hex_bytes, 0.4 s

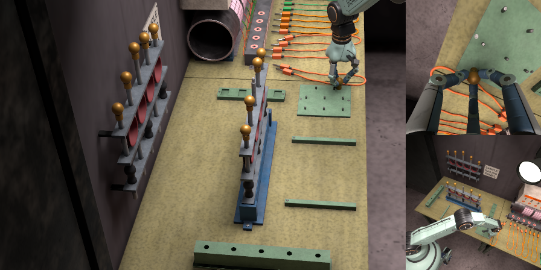R 342 1275 1832, 0 100 0, -98 0 17, 21, tips 0 -18 147, 17 9 147, -15 9 147. Base. Camera 1319, -5 63 78, 100 8 0

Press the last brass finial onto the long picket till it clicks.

81080870A800800800F7F8008777B57737B57978937B8794800800800
